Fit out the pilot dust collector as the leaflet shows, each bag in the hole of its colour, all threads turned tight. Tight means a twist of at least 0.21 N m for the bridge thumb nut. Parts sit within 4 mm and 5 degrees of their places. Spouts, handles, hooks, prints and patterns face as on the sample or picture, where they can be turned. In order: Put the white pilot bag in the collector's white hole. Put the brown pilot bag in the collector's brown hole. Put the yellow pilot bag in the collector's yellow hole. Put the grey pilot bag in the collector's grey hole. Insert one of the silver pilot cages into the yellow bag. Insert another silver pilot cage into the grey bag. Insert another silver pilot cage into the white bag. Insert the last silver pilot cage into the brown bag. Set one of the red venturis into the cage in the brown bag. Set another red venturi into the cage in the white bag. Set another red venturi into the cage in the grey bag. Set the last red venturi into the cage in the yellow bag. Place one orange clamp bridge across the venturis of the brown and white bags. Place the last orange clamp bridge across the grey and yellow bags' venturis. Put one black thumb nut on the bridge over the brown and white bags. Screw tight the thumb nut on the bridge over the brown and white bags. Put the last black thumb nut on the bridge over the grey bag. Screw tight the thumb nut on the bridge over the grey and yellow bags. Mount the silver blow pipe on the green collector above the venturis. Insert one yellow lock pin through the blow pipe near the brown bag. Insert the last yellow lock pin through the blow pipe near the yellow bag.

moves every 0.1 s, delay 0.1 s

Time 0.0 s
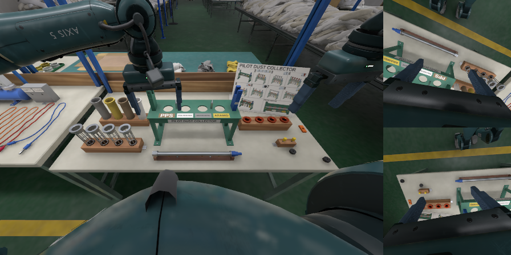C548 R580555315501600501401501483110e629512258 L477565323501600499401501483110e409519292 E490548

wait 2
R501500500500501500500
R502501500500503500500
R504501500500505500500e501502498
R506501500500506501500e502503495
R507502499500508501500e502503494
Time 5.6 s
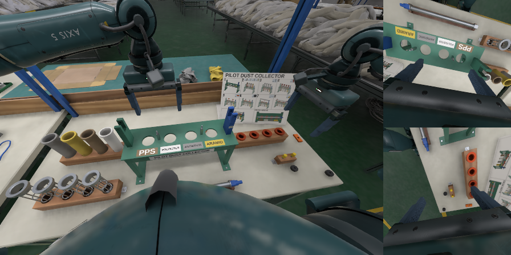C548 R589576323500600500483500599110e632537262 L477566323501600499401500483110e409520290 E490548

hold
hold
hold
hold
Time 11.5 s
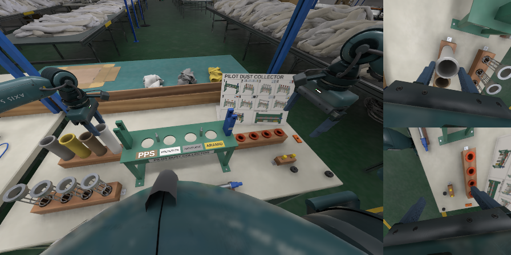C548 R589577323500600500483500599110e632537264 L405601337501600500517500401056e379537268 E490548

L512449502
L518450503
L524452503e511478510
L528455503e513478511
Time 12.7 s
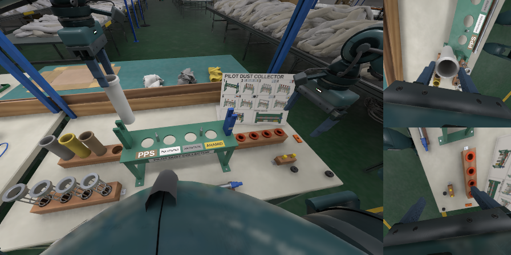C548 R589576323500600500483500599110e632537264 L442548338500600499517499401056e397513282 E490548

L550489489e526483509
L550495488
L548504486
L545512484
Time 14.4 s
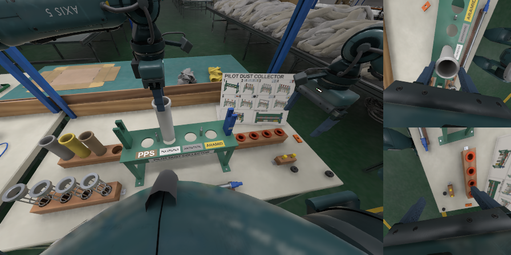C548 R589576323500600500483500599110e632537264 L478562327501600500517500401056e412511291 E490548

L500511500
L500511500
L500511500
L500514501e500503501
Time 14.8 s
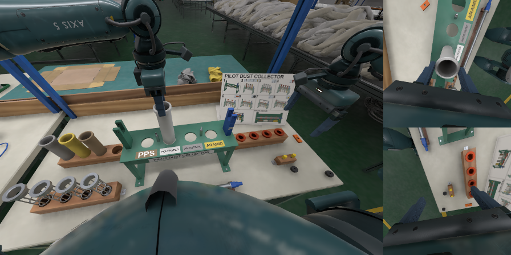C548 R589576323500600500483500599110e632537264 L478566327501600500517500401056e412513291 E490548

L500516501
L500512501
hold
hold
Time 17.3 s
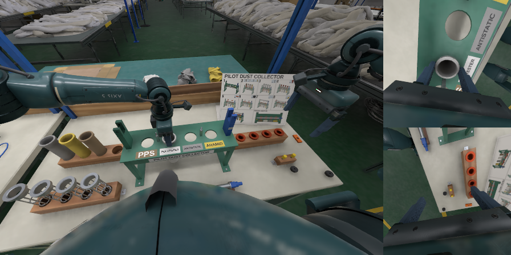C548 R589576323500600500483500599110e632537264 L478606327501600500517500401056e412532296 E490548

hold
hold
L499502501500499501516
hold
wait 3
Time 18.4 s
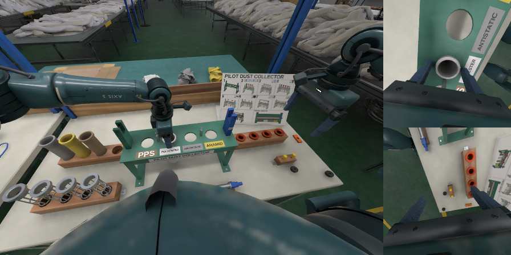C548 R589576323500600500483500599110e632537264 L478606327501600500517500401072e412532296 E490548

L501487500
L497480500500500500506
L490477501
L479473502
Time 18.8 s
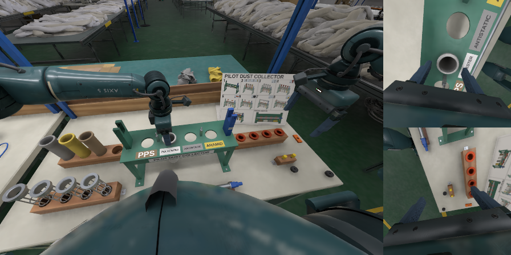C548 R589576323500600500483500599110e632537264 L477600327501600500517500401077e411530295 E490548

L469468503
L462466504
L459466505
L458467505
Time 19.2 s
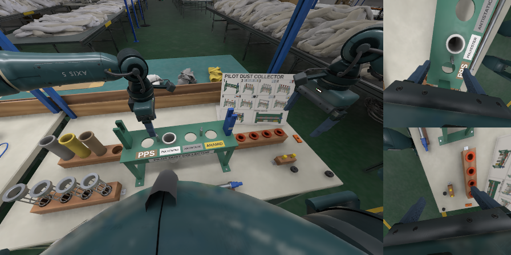C548 R589576323500600500483500599110e632537264 L464587328501600500517500401078e402524289 E490548

L457468506
L455472507e478489477
L452478507
L450489507
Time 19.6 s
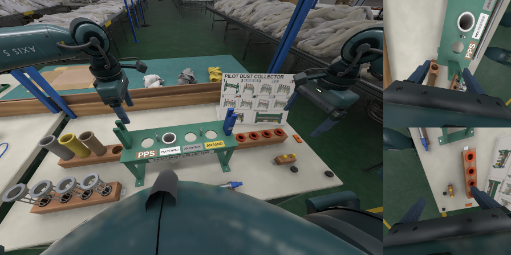C548 R589576323500600500483500599110e632537264 L445574331501600500517500401078e392519280 E490548

L448500506
L448512505
L450519504
L452524503
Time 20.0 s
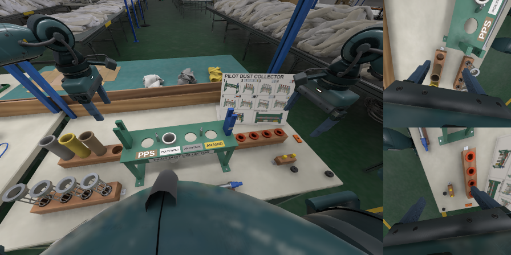C548 R589576323500600500483500599110e632537264 L424575333501600500517500401078e383522271 E490548

L453526502
L455528501
L455530500e491511488
L457530500e493511491
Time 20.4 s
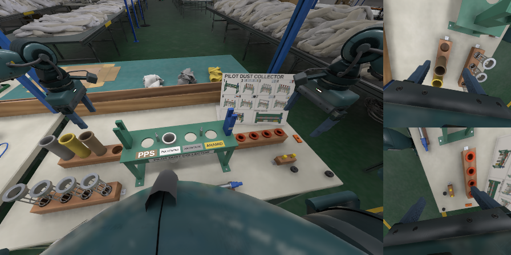C548 R589576323500600500483500599110e632537264 L404587334501600500517500401078e378528264 E490548

L460530501e494511491
L467527501
L478521500
L489513500
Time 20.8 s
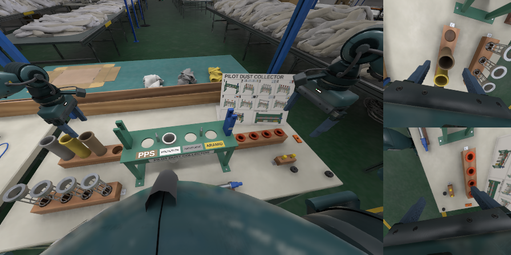C548 R589577323500600500483500599110e632537264 L388599334501600500517500401078e375533261 E490548

L496506500
hold
hold
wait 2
L500506500
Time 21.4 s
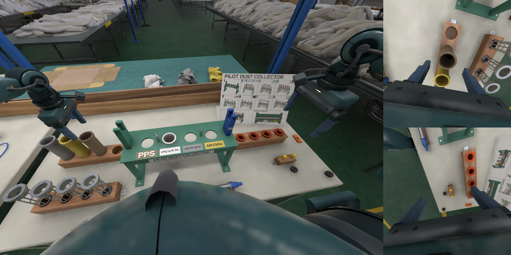C548 R589577323500600500483500599110e632537264 L386601334500600500517500401078e375534261 E490548

L500514500
L501519501
L501520501
L500518500500501500500
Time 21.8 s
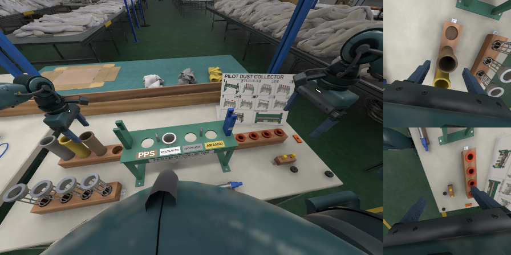C548 R589577323500600500483500599110e632537264 L387607334501600500517500401078e375536261 E490548

L500515500
L500509500
hold
hold
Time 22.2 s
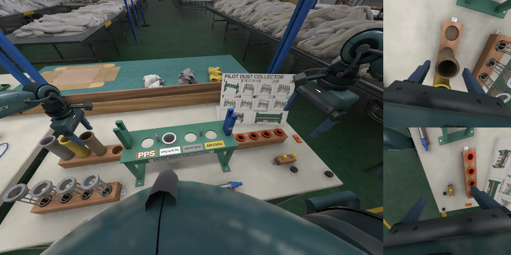C548 R589577323500600500483500599110e632537264 L387612334501600500516500401078e376538262 E490548

L500499500500500500470
hold
hold
hold
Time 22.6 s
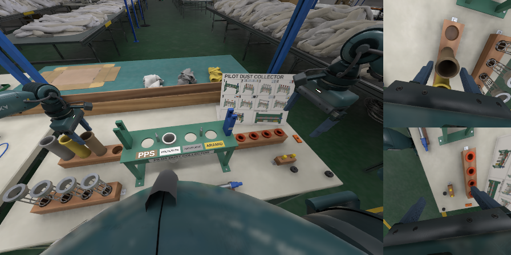C548 R589577323500600500483500599110e632537264 L387612334501600500516500401060e376538262 E490548

hold
hold
L500499500
L500491500500500500490
L500482500
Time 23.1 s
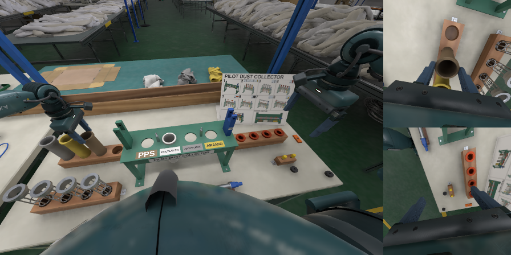C548 R589577323500600500483500599110e632537264 L387612334500600500516500401056e376538262 E490548

L500471500
L501465500
L506464501
L512466503e503485503
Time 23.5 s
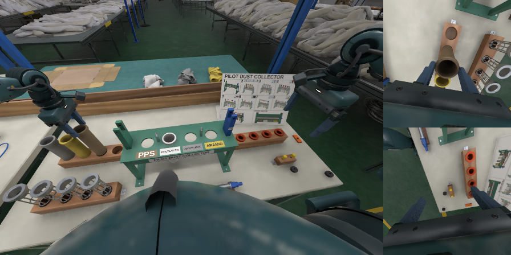C548 R589577323500600500483500599110e632537264 L387599334501600500516500401056e375535261 E490548

L521463506e506483508
L528459507e508484511
L533458508e511483515
L535460509e513483516
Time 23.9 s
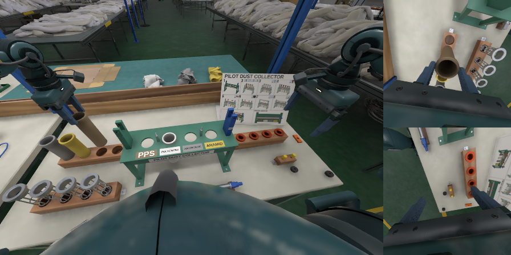C548 R589576323500600500483500599110e632537264 L396583337500600500516500401056e377528263 E490548

L537463510e516482518
L539465510
L541467509
L543468508
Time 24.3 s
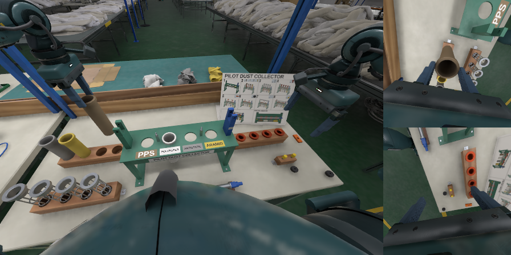C548 R589576323500600500483500599110e632537264 L412567341500600500516500401056e383520271 E490548

L545471506
L547474503
L547478498
L548483491
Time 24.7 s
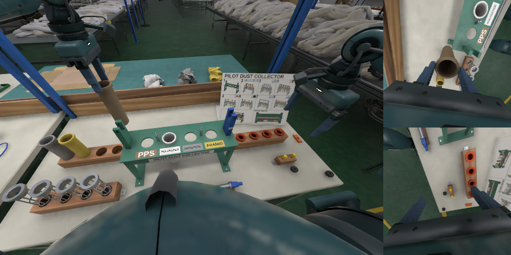C548 R589576323500600500483500599110e632537264 L432555343500600500516500401056e393514278 E490548

L546490480e512487505
L542498471e505490500
L534507465e499494496
L526513464e496500496
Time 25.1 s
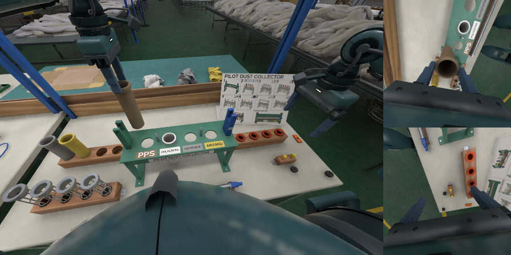C548 R589576323500600500483500599110e632537264 L450553334500600500516500401056e398509281 E490548

L517515472499499500500
L509513483
L503508492
hold
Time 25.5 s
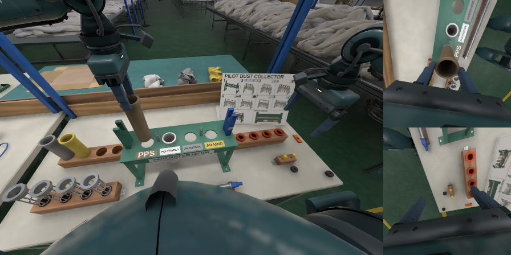C548 R589576323500600500483500599110e632537264 L457558323500600500517500401056e397509280 E490548

L500500500
hold
L500501500
L500505500
L500510500
L499513501501501499500
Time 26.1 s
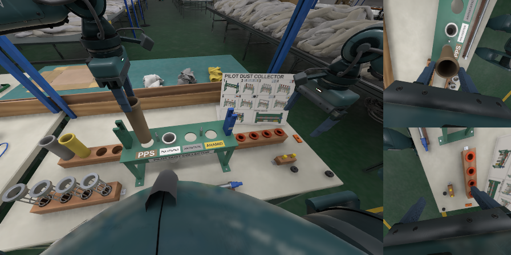C548 R589576323500600500483500599110e632537264 L457559323500600499517499401056e396510280 E490548

L499514501
L500513500
L500512500
L500511500
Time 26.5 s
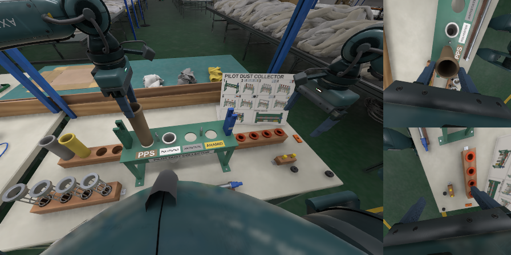C548 R589576323500600500483500599110e632537264 L457565323501600500516500401056e395513280 E490548

L500512500
L500513501
hold
hold
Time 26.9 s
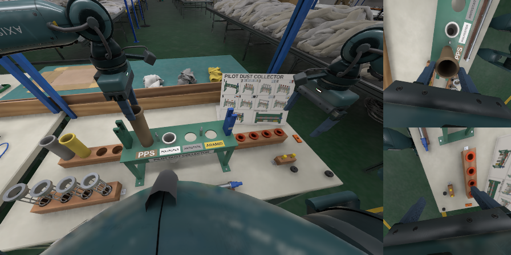C548 R589576323500600500483500599110e632537264 L457566323501600501516500401056e395514281 E490548

L500508500
L500509500
L500516501
L500526501
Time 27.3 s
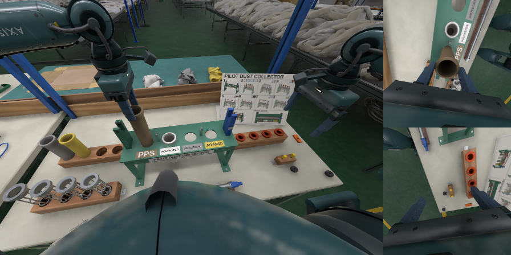C548 R589576323500600500483500599110e632537264 L457567323501600501516500401056e395514281 E490548

L499536501
L499543501e498516504
L499546501e500516505
L500547501
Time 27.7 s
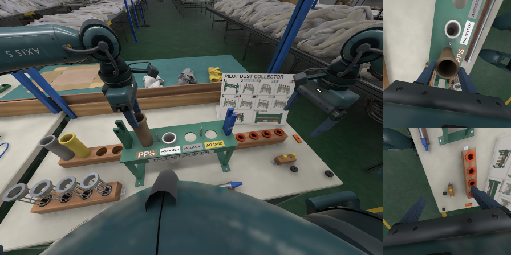C548 R589576323500600500483500599110e632537264 L457577323501600500516500401056e394518282 E490548

L500547501
L499547501
L499545501500499500500
L499541501
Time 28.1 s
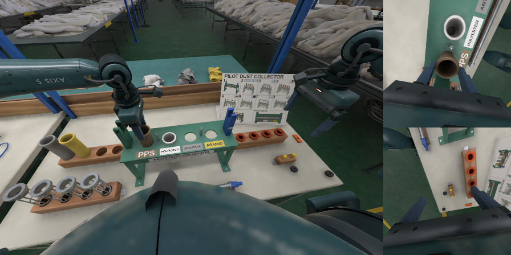C548 R589576323500600500483500599110e632537264 L457592323501600500516500401056e394525284 E490548

L499534501
L499528501
L499524501
L500522501
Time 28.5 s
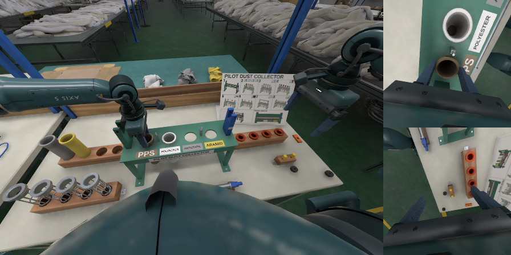C548 R589576323500600500483500599110e632537264 L457603323501600500517500401056e394530285 E490548

L499517501
L499512501
L499507501
L499502501
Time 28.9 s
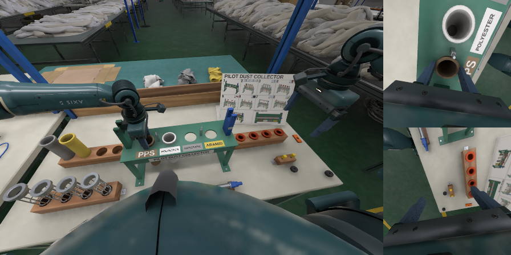C548 R589576323500600500483500599110e632537264 L457605323501600500517500401056e394532286 E490548

L499501501
hold
hold
hold
L499501501500500501516
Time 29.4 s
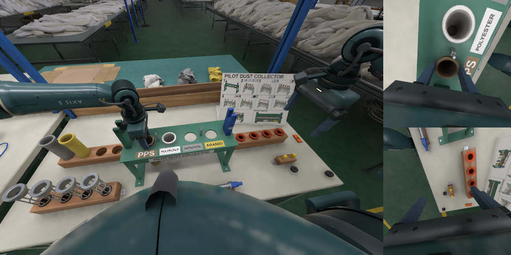C548 R589576323500600500483500599110e632537264 L457605323501600500517500401056e394531285 E490548

hold
hold
L500500501500500500500
L500498500500500500506
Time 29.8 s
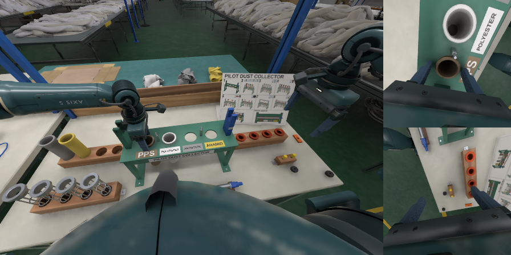C548 R589576323500600500483500599110e632537264 L457606323500600500517500401072e395531285 E490548

L501491500
L501481499500500499500
L499468499e496482494
L494458498
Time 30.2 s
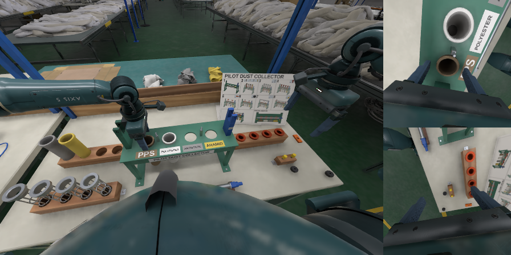C548 R589576323500600500483500599110e632537264 L457602323501600500517500401078e394530284 E490548

L488453498
L480454497
L470459497
L461468497
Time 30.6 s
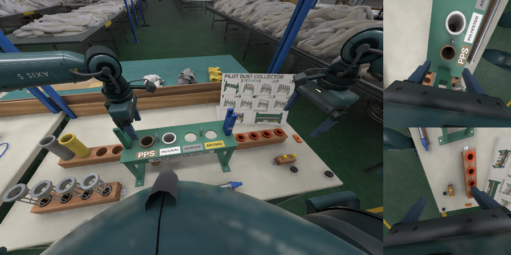C548 R589576323500600500483500599110e632537264 L452583322501600500517500401078e390521279 E490548

L454481499
L449491501
L448501504e481504473
L448508505
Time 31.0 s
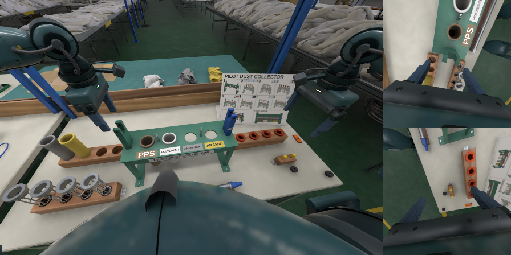C548 R589576323500600500483500599110e632537264 L433574322502600500517500401078e381521267 E490548

L450514506
L450517507
L451519507
L451520507
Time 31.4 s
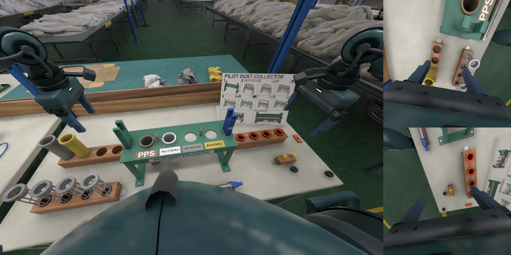C548 R589576323500600500483500599110e632537264 L412578324502600500517500401078e375525258 E490548

L453521507
L452522508
L453522508500500501500
L454523508
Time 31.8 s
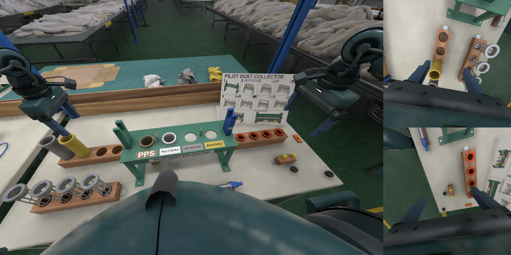C548 R589576323500600500483500599110e632537264 L391587327501600500517500401078e372530255 E490548

L457523507e501505504
L460523506
L471519505
L482515503
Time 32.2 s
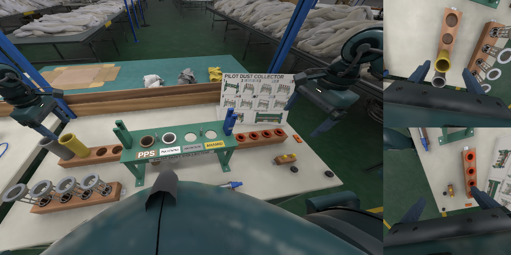C548 R589576323500600500483500599110e632537264 L373597330501600500517500401078e373532256 E490548

L492508502
hold
hold
hold
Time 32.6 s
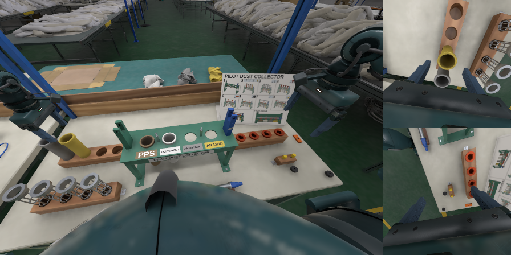C548 R589576323500600500483500599110e632537264 L368601331501600500517500401078e373534257 E490548

hold
L500506500
L501513500
L501519500
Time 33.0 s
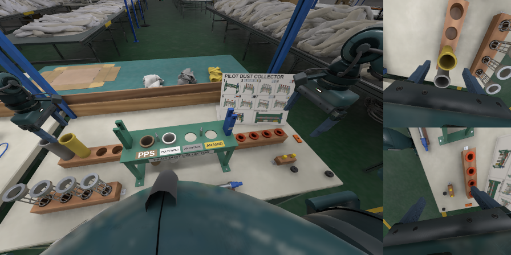C548 R589576323500600500483500599110e632537264 L368603331500600500517500401078e373535257 E490548

L500521500
L500518500
L500514500
L500507500
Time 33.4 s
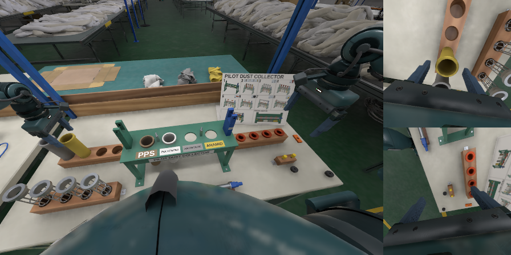C548 R589576323500600500483500599110e632537264 L368611331501600500517500401078e374537258 E490548

L500503500
hold
L500500500500500500470
hold
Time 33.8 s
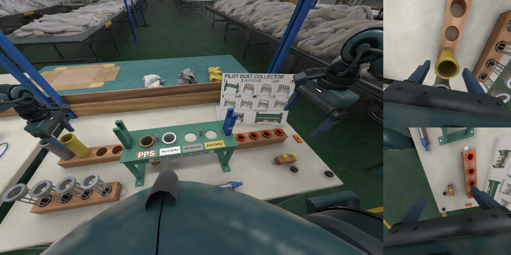C548 R589576323500600500483500599110e632537264 L368612331500600500517500401076e374538259 E490548

hold
hold
hold
hold
